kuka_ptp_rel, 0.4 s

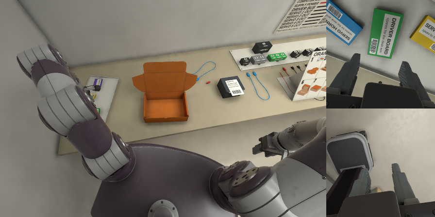R joints 43 -19 60 111 0 27 -43, 234 -351 191, 1 -1 -100, -1 -100 1, 38. L joints 50 35 39 77 0 30 61, 327 500 89, -1 -1 -100, 94 35 -1, 68. Torso joints 750. Base. Camera 5 14 827, 47 10 -88, 22 -98 0

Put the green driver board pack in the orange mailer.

R: PTP_REL {A1 0.02, A2 0.06, A3 0.01, A4 -0.05, A5 0.01, A6 0.00, A7 -0.03}
L: PTP_REL {A1 3.79, A2 9.58, A3 -1.51, A4 -7.56, A5 0.58, A6 -0.63, A7 -4.83}
